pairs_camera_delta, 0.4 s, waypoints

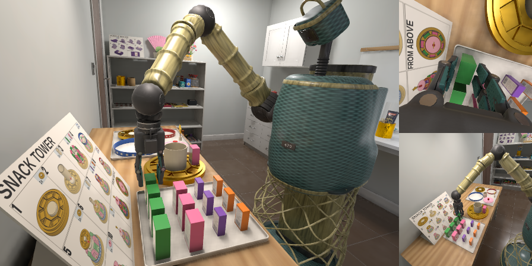R -148 130 644, -5 96 29, 95 -5 32, 44. Camera 400, 5 -96 -29

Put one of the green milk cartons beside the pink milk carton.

position x=+0 y=+4 z=+1 rotation rx=-0.1 ry=+0.0 rz=+0.1
